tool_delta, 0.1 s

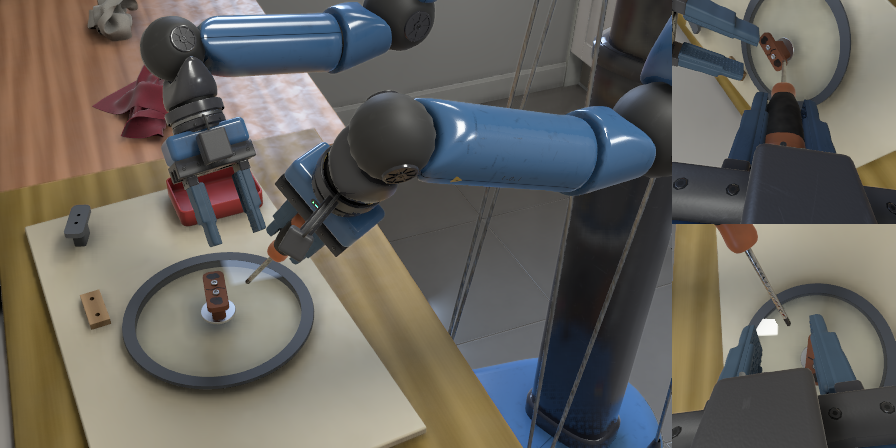R -128 633 793, 31 76 -57, -88 1 -47, 44. L -54 582 713, -43 81 39, 63 58 -51, 29. Base. Camera 801, -1 62 78, 100 1 0

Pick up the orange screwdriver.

R452508501488494513500 L504482510485494484472
